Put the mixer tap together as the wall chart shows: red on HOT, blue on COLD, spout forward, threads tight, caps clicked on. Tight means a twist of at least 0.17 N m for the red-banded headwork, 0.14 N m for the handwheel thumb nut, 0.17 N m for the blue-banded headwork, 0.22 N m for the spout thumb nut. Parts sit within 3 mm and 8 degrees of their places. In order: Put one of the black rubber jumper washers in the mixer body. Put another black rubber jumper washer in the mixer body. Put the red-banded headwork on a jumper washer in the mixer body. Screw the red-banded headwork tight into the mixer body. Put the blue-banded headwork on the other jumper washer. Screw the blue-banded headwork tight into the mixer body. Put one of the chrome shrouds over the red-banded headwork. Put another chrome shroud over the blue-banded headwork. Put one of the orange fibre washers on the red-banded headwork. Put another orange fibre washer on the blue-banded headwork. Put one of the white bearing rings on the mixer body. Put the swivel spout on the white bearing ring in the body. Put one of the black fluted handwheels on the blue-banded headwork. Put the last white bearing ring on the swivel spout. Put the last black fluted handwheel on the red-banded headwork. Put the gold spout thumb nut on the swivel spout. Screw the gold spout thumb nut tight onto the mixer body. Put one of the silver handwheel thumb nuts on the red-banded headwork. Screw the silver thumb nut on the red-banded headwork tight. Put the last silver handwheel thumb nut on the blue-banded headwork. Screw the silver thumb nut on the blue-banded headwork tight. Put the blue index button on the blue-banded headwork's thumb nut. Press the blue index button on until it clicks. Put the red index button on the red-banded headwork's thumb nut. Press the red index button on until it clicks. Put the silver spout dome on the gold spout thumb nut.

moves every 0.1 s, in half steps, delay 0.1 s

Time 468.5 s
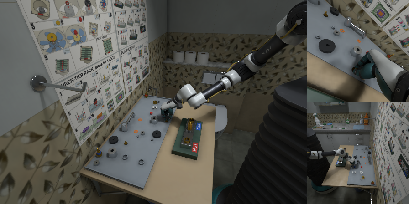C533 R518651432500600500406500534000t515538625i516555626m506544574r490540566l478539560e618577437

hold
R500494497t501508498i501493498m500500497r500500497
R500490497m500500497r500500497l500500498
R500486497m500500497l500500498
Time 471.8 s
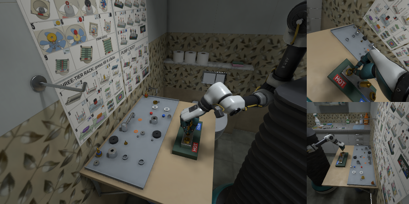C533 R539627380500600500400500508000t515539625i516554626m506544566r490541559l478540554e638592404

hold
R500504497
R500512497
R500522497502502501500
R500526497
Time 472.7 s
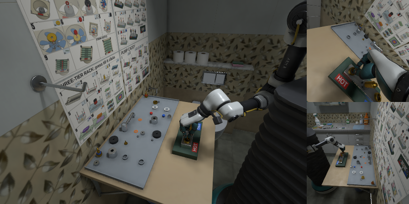C533 R539635380499600500400499509000t515539625i516554626m506544566r490541559l478540554e639593402

hold
R500502497
R498504499
R498504499
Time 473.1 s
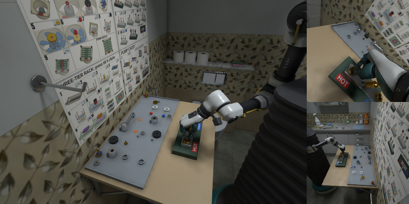C533 R539636380499600500400499509000t515539625i516554626m506544566r490541559l478540554e640593402

R500506497
R501508498
hold
hold
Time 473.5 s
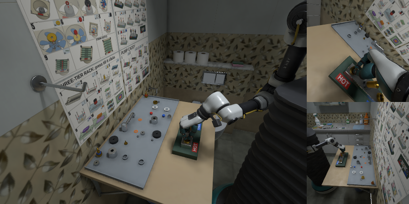C533 R539638380499600500400499509000t515539625i516554626m506544566r490541559l478540554e640593402

R500500497
hold
Rt501506498i501495498
Rt500502499i500498499
Rt500499500i500501500
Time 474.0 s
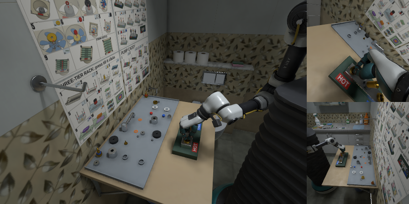C533 R539638380499600500400499509000t515539625i516554626m506544566r490541559l478540554e640593402

Rt500497500i500503500
Rt500495500i499506500
Rt501491500i499510500m500499503r500500502l500500502
Rt501491499i499510499m500498504r500500503
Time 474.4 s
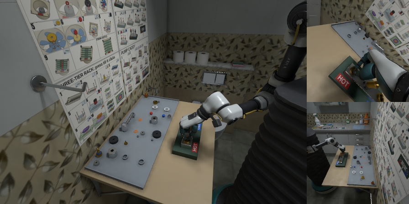C533 R539638380499600500400499509000t515536625i516556626m506544566r490541559l478540554e640593402

Rt500492499i499508499m500498504r500500504
Rt500499500i500501500m500499503l500500502
Rt500502501i500498501m500500502
Rt500504501m500500502r500500502l500500502
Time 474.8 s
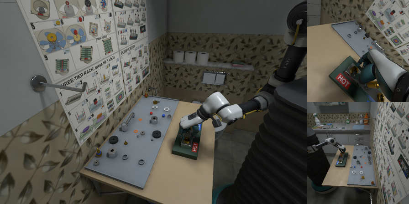C533 R539638380499600500400499509011t515528624i515566625m506542570r490541563l478540556e640593402

Rm500501502
R501494498
R501482498r500499501
R500468497m500501501l501499501
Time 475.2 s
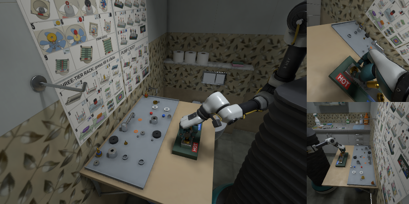C533 R539638380499600500400499509006t515531625i515563626m506542573r490541565l478540558e640593402

R498462499m500501501r500499501
R498464499
R500476497l500499501
hold
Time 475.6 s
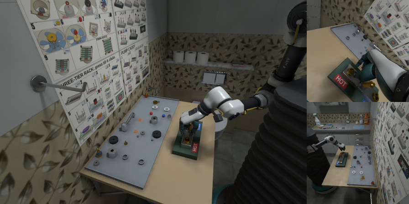C533 R539631380499600500400499509007t515531625i515563626m507543574r490540566l479539559e639593403

hold
hold
hold
B501499500
B505492501
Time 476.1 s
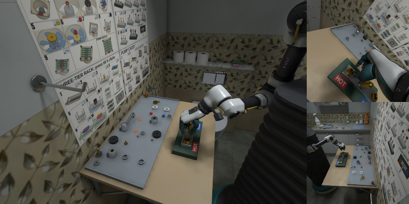C533 R539630380499600500400499509007t515531625i515563626m507543574r490540566l478539560e639593403

B513480502
B520469502
B521467502
B517474502
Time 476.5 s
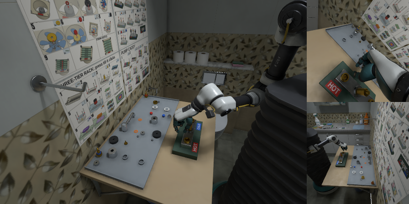C533 R529630385499600501400499508007t515531625i515563626m507543574r490540566l478539560e630593408

hold
hold
hold
hold
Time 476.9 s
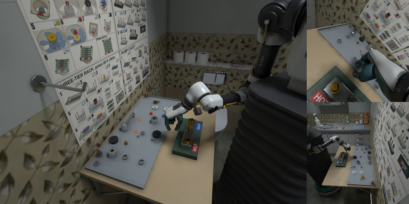C533 R524630388499600500400499508007t515531625i515563626m507543574r490540566l478539560e624593410

hold
hold
hold
hold
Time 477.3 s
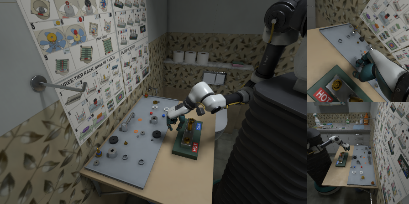C533 R524630389500600500400499508007t515531625i515563626m507543574r490540566l478539560e624593412

hold
hold
hold
R487500501t500498500i500501500
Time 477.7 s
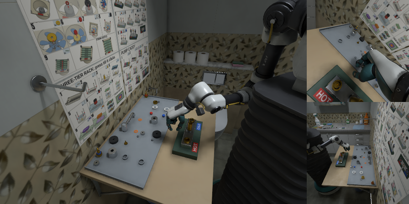C533 R524630388499600500400499508007t515531625i515563626m507543574r490540566l478539560e624593411

R470502500
R446502500
R424504499
R400506499
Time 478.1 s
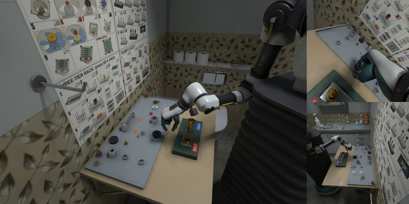C533 R516631389499600500400499508009t515530625i516563626m507543574r490540566l478539560e618593412

R384508500
R376510501
R376512501
R376514501
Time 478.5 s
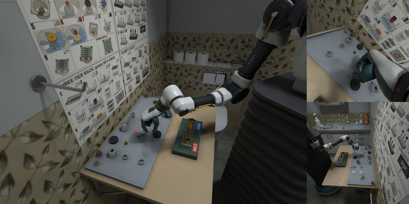C533 R491634389500600500400500508009t515529625i516564626m507543574r490540566l478539560e596592410

R381518500
R394520503
R416520501
R448522500
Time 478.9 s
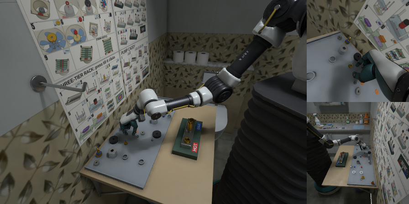C533 R467638390500600500400500508009t515529625i516564626m507543574r490540566l478539560e572584401

R477524498
R496524499
R501516498
R504512498
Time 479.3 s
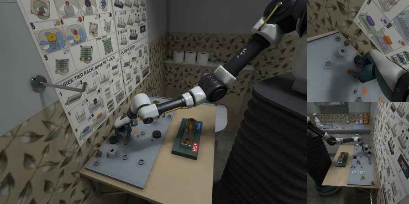C533 R461644390500600500400500508009t515529625i516564626m507543574r490540566l478539560e564579396

R503506500
R501502498
hold
R504496498
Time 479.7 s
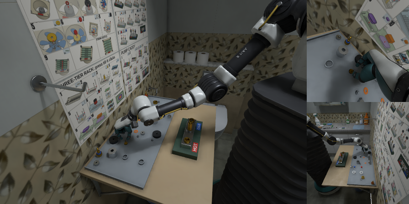C533 R461646390500600500400500508009t515529625i516564626m507543574r490540566l478539560e563579395

hold
R503496500500502500500
R503496500
hold
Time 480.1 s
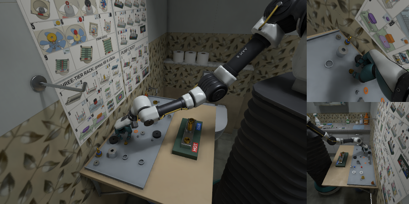C533 R461646390500600500400500509009t515529625i516564626m507543574r490540566l478539560e564579395

hold
R504502498
R504510498
R504516498
R503516500
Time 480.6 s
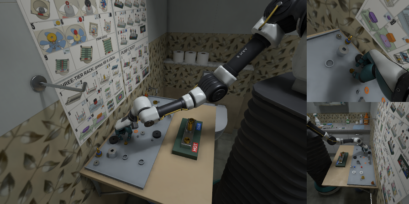C533 R461647390500600500400500509009t515529625i516564626m507543574r490540566l478539560e563579394

R503514500
R503508500
R503502500
hold
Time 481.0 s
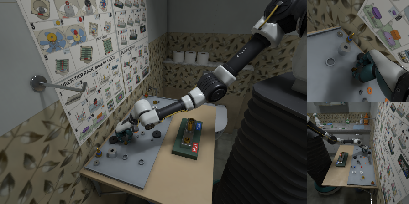C533 R461651390500600500400500509009t515529625i516564626m507543574r490540566l478539560e562578393

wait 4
R503494502
hold
hold
hold
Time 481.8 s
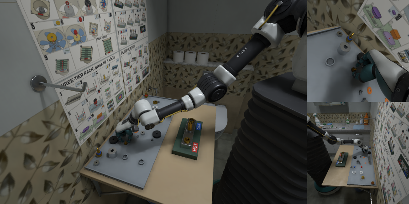C533 R461651390500600500400500509009t515529625i516564626m507543574r490540566l478539560e562578394

Rt500507500i500493500
hold
Ri501493499
Rt500506499i501492499
Rt500506500
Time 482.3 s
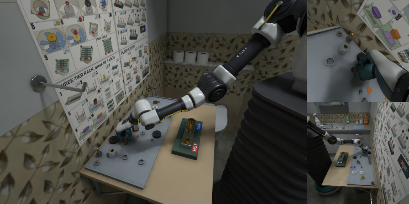C533 R461651390500600500400500509000t515536625i516557626m507543574r490540566l478539560e562578394

hold
Rt501503499i501497499
Rt501506497i501494497m500500497r500500497l501501498
R503496500
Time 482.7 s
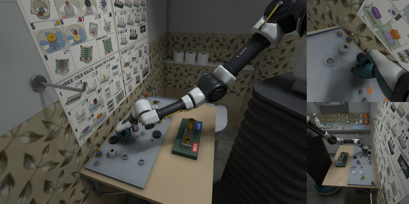C533 R461651390500600500400500509000t515538625i516554626m507543574r490540566l478539560e562578394

R501486498t500509498i501491498m500500497l501500497
R504474498i501492498m500500497r500500497l500500497
R504456498t501506499i501493499m500500497
R504444501
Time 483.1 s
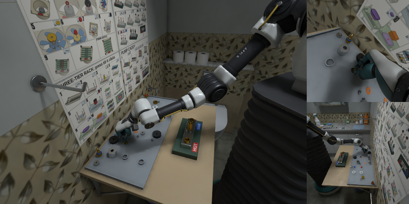C533 R461649390499600500400499509000t515539625i516554626m507544571r490540563l479539557e563579394

R501444498t502508498i501496499r499501499l500501499
R503458500
R501476498
hold
